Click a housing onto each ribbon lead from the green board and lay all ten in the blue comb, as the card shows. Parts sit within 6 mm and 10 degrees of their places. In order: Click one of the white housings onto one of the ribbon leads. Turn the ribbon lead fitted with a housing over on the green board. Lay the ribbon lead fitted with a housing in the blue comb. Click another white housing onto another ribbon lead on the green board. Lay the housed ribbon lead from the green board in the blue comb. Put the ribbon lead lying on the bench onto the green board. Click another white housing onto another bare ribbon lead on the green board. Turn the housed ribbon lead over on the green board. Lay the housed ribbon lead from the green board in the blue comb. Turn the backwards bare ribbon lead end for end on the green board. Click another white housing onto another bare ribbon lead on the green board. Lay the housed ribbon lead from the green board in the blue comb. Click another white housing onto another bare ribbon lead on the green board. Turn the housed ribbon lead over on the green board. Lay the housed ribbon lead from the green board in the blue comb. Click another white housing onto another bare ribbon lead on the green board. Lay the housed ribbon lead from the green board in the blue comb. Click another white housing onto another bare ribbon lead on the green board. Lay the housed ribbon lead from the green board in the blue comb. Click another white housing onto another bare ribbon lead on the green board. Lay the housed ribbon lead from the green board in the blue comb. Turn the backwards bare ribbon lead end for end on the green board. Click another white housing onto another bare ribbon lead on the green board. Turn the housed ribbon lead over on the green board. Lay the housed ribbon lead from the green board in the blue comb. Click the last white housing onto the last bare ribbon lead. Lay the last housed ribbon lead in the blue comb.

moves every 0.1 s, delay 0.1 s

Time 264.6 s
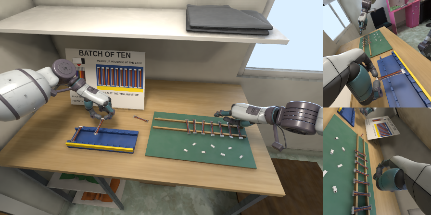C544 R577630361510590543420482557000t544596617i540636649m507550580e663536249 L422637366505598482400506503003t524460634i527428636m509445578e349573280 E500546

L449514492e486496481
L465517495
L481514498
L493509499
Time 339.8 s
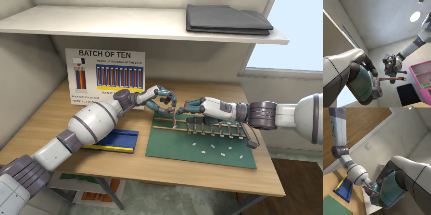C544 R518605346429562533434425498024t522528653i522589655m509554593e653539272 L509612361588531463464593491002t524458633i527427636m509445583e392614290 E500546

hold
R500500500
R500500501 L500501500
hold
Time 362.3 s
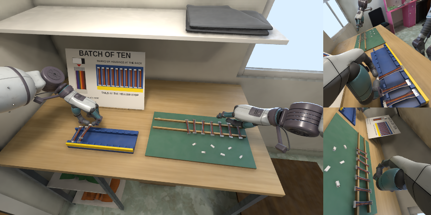C544 R580631360511590542420483557000t544596617i540636649m507550581e664538246 L413643364506598482400506504002t524459634i528428636m509445578e345550284 E500546

L499503499507498497500
L499504499508498496500t501495497
L499504500508498496500
L499504500508498496500
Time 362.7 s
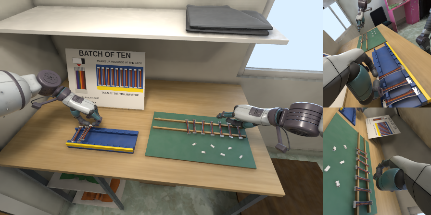C544 R580631360511590542419483557000t544596617i540636649m507550581e664538246 L413645364510599491401510503002t525459633i528428636m509445578e342552279 E500546

L499505500507498497500
L500506500505499498500e496500494
L500505500
hold
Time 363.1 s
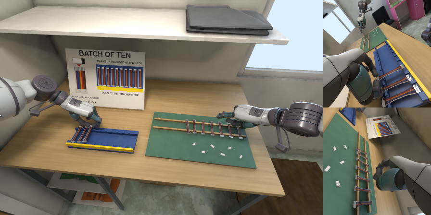C544 R580631360511590542420483557000t544596617i540636649m507550581e664538246 L412647365513599500401513502002t525458633i528428636m509445578e340552276 E500546

hold
hold
hold
L499500501499501497500
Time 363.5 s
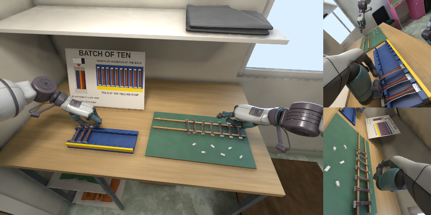C544 R580631360511590542420483557000t544596617i540636649m507550581e664538246 L412647364513599500401513502002t525458633i528428636m509445578e340552275 E500546

L499501501499501495500
L499502501499501494500
L499502500499501495500
hold
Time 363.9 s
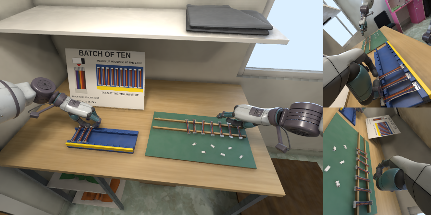C544 R580631359511590542419483557000t544596617i540636649m507550581e664538246 L412647365520598499402521503002t525458633i528428636m509445578e341555276 E500546

hold
L500501500
hold
hold
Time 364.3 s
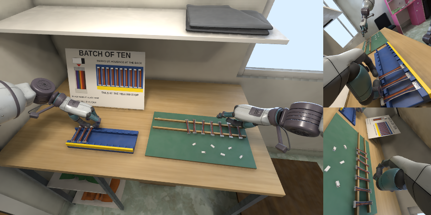C544 R580631360511590542420483557000t544596617i540636649m507550581e664538246 L412647365521598498402521503002t525458633i528428636m509445578e341555276 E500546

hold
hold
hold
hold
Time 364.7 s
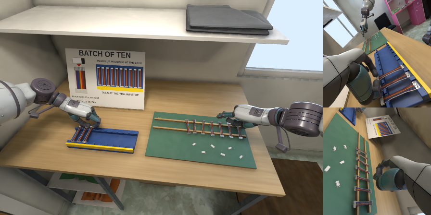C544 R580631360511590542420483557000t544596617i540636649m507550581e664538246 L412648365521598498402521503002t525458633i528428636m509445578e341555276 E500546

hold
hold
hold
hold
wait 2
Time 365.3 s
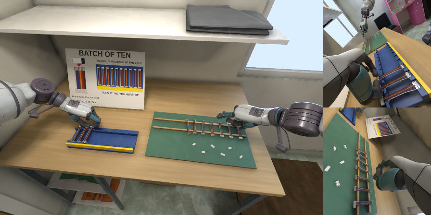C544 R580631360511590542420483557000t544596617i540636649m507550581e664538246 L412648365521598498402521503002t525458633i528428636m509445578e341555276 E500546

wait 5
Lt501496500
hold
hold
L500500500500501499500
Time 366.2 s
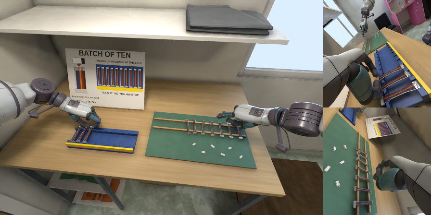C544 R580631360511590542420483557000t544596617i540636649m507550581e664538246 L412648365521598498402521503002t525459634i528428636m509445578e341555276 E500546

hold
L500502500
L500503500
hold
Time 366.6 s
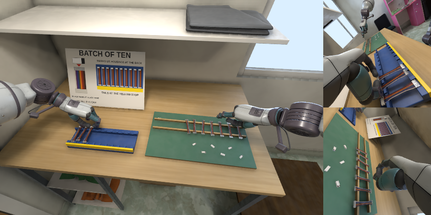C544 R580631360511590542420483557000t544596617i540636649m507550581e664538246 L412648365522598498403522504003t525459634i528428636m509445578e341556276 E500546

hold
hold
Li500504497
Lt500499499i500501499
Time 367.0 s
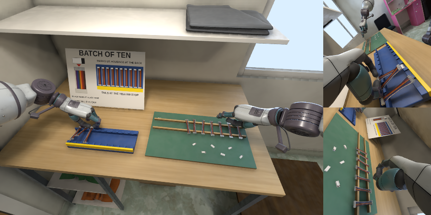C544 R580631360511590542420483557000t544596617i540636649m507550581e664538246 L412648365522598498403522504003t525459634i528428636m509445578e341556276 E500546

Lt500501500i500499500
hold
Lt500502500i500499500
Lt500502500i500498500
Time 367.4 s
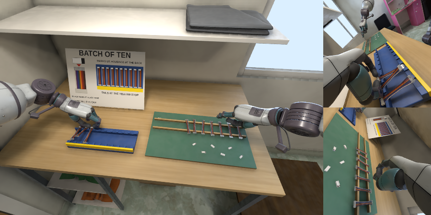C544 R580631360511590542420483557000t544596617i540636649m507550581e664538246 L412648365522598498403522504004t525460634i528427635m509445578e341556276 E500546

Lt500504500i500496500
Li500497500
hold
hold
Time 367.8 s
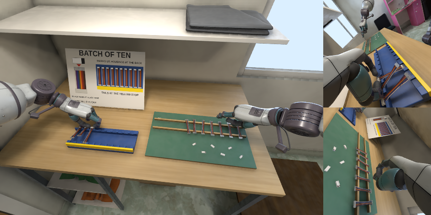C544 R580631360511590542420483557000t544596617i540636649m507550581e664538246 L412648365522598498403522504009t525463634i528424635m509445578e341556276 E500546

hold
hold
L500499500
L500498500
L500496500
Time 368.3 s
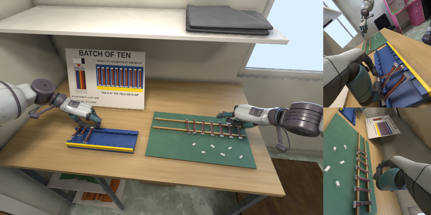C544 R580631360511590542420483557000t544596617i540636649m507550581e664538246 L412648365522598498403522504009t525464634i528424635m509445578e341555276 E500546

L500493500
L500490500
L500488500t500499500i500499500m500501503
L500488500t500498500i499499500m500501507
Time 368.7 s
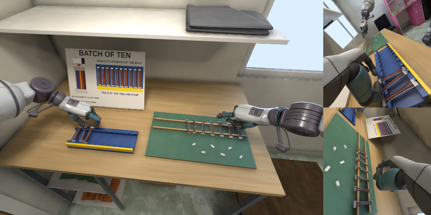C544 R580631360511590542420483557000t544596617i540636649m507550581e664538246 L412645365522598498403522504009t525464634i528424635m509445578e340554275 E500546

L500491500m500499509
Lm500500508
Lt499499499m500500507
Lm500501505
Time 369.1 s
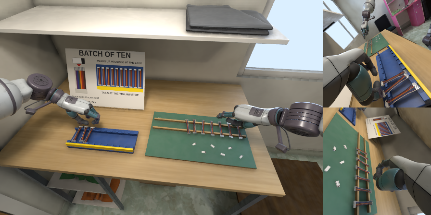C544 R580631360511590542420483557000t544596617i540636649m507550581e664538246 L412642365522598498403522504008t525462634i527423635m509445588e340554275 E500546

L500500500t499498500i500502500m500500504
L497500498t500499500i500501500m500500502
L494500496500499501500t500497499i500503499m500500499
L489501493500497503500t500498500i500501500m499500500e494492491
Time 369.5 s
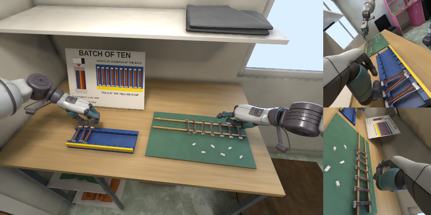C544 R580631359511590542420483557000t544596617i540636649m507550581e664538245 L411642364522598498402522504005t524460633i527424635m509446593e339553274 E500546

L485502490500496504500t500499499i500502499
L481503488500496505500t500500501i500500501m500500501
L480505486500497505500
L481505488500496506500
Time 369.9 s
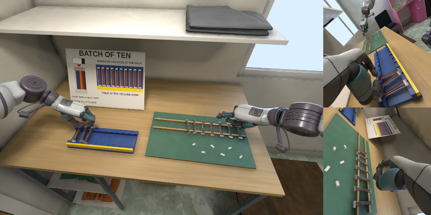C544 R580631360511590542419483557000t544596617i540636649m507550581e664538246 L405644360516599499401516499003t524459633i527425635m508446593e336551268 E500546

L483505489500496505500
L488506493500497504500i500500499
L493506496t500499499
L498508498
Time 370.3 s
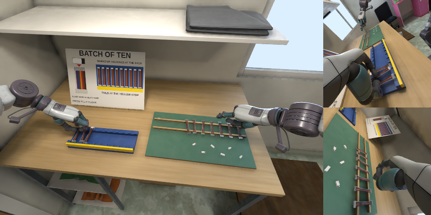C544 R580631360511590542419483557000t544596617i540636649m507550581e664538246 L399646357510600500401510494003t524459634i527425635m509446593e334550264 E500546

L499510499500500501500
L500509500
L500505500
hold
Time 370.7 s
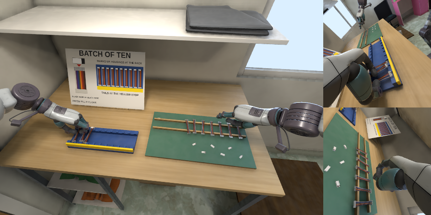C544 R580631360511590542420483557000t544596617i540636649m507550581e664538246 L398649356509600500401509494002t524458633i527425635m509446593e334551264 E500546

hold
Lt500499500i500501500
Lt500496500i500504500
hold
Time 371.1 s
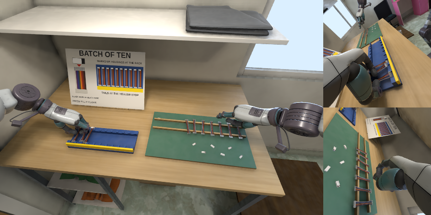C544 R580631360511590542420483557000t544596617i540636649m507550581e664538246 L398649356509600500401509494002t524458633i527425635m509446593e334551264 E500546

Lt500496500i500505500
Lt500497500i500505500
Lt500497500i501505500
Lt500497500i501504500
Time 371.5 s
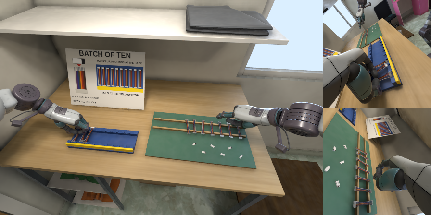C544 R580631360511590542420483557000t544596617i540636649m507550581e664538246 L398649356509600500401509494000t524453633i527431635m509446593e334551264 E500546

Lt500497500
Lt500499500i499500500
Lt500499499i500502499m500500499
Lt501497498i501505498m500501496
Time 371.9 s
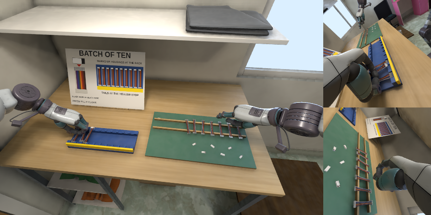C544 R580631360511590542420483557000t544596617i540636649m507550581e664538246 L398649356509600500401509494000t524451633i527433636m509446593e334551264 E500546

hold
Lm500500496
Lm500500496
Lt500496499m500500496
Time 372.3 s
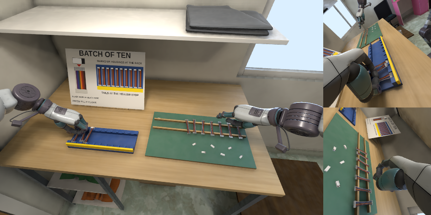C544 R580631360511590542420483557000t544596617i540636649m507550581e664538246 L398649356509600500401509494000t524451633i528435635m509446588e334551264 E500546

Lm500500496
Lm500500496
Li500504498m500500496
Lm500500496
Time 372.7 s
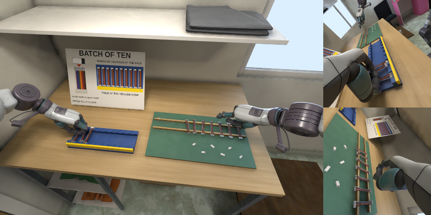C544 R580631360511590542420483557000t544596617i540636649m507550581e664538246 L398649356509600500401509494000t524451633i528435635m509446583e334551264 E500546

Lm500499497
hold
Lm500498499
Lm500499499
Lt500499499i500501499m500500501
L500499500m500501503
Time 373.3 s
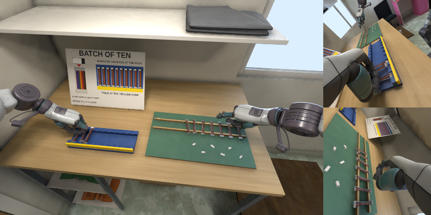C544 R580631360511590542420483557000t544596617i540636649m507550581e664538246 L398649356509600500401509494000t524451633i528435635m509444579e334551264 E500546

L500496500m500501504
L500493500m500500504
L500492500m500500503e499494500
L500494500t501499499
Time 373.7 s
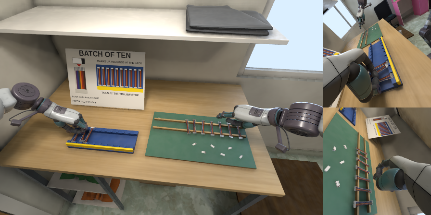C544 R580631360511590542420483557000t544596617i540636649m507550581e664538246 L398647356509600500401509494000t524451633i528435635m509445583e333550263 E500546

Li501501499m500500501
Lm500500501
R500500500
Lt500499500
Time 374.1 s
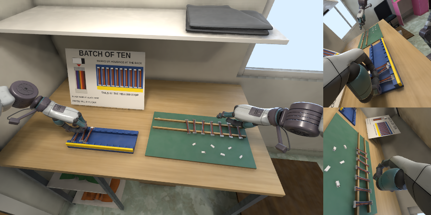C544 R580631360511590542420483557000t544596617i540636649m507550581e664538246 L398646356509600500401509494000t524451632i529434635m509445585e333549263 E500546

L501499500500499500500t500501500i500498500m500500502
L504498500500498500500t500505500i499493500m500500505
L508497501500497500500t500508500i499490500m500500507
L512498501500496500500i498492501
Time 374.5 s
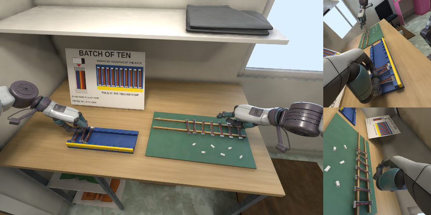C544 R580631360511590542420483557000t544596617i540636649m507550581e664538246 L400645356509600500401509492000t524456633i528428635m509446590e333549263 E500546

L514500501500495500500m500500503
L514502501500495500500i499499500
L510503500500496499500t500499501i500501500
L506503500
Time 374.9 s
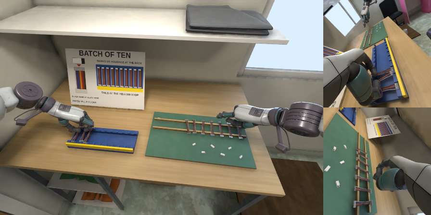C544 R580631360511590542420483557000t544596617i540636649m507550581e664538246 L405646356509600500401509486004t524459633i526424636m509446593e333549263 E500546

L502502500500499500500
hold
hold
L499504500
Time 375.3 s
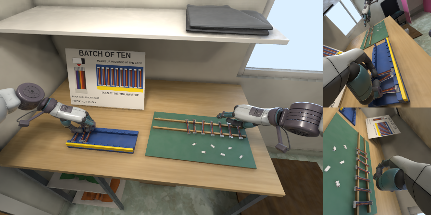C544 R580631360511590542420483557000t544596617i540636649m507550581e664538246 L406646356509600500402509485002t524458633i527425636m509446593e333549264 E500546

L498507499
L499508499501499500500
L500505500
L500504500500500500500
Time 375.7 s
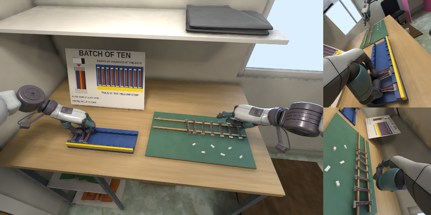C544 R580631360511590542419483557000t544596617i540636649m507550581e664538246 L405649356509600501402509484002t524458633i527425636m509446593e334550263 E500546

L500503500
hold
hold
Lt500501500
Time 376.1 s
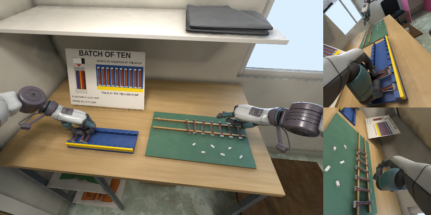C544 R580631360511590542420483557000t544596617i540636649m507550581e664538246 L405650356509600501402509484002t524458633i527425636m509446593e334550264 E500546

Li500500499
hold
Lt500497500i500503500
L500500500t500495500i500504501
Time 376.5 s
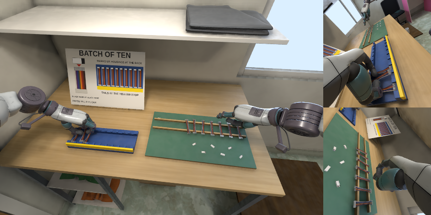C544 R580631360511590542420483557000t544596617i540636649m507550581e664538246 L405650356509600501402509484002t524458633i527426635m509446593e334550264 E500546

Lt500495500i501504501
Lt500496500i501505500
Lt500501499i500501499
Lt500499498i500502498m500500499
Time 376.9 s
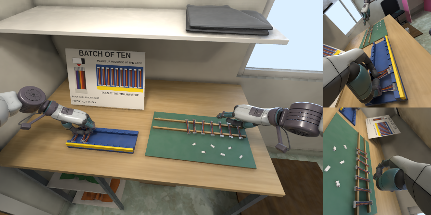C544 R580631360511590542420483557000t544596617i540636649m507550581e664538246 L405650356509600501402509484000t524454634i527430636m509446593e334550264 E500546

Lt500498498i500502498m500501496
Li500503499
Lm500500496
Lm500500496
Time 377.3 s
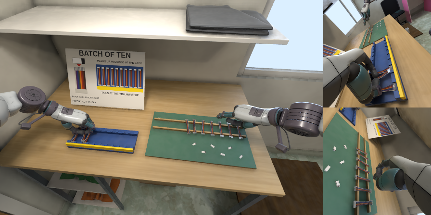C544 R580631360511590542420483557000t544596617i540636649m507550581e664538246 L405650356509600501402509484000t524454632i527431635m509446589e334550264 E500546

Lm500500496
Lt500498500m500500496
hold
Li501503499m500499498
